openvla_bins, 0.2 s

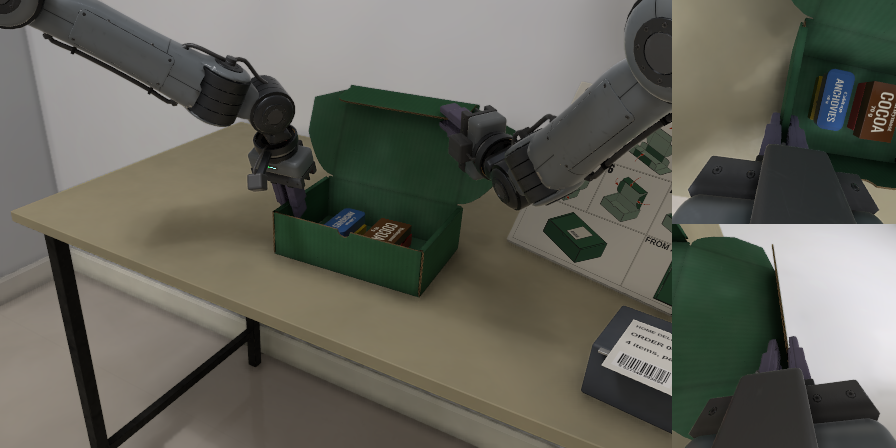R 185 -172 1001, -33 -53 78, -7 -81 -58, 16. L -72 -29 1063, 15 71 69, 88 23 -42, 13. Base. Camera 522, 2 -89 -45

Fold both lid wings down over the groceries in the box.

121 125 113 111 123 137 132 128 128 128 128 128 128 0 128 128 128
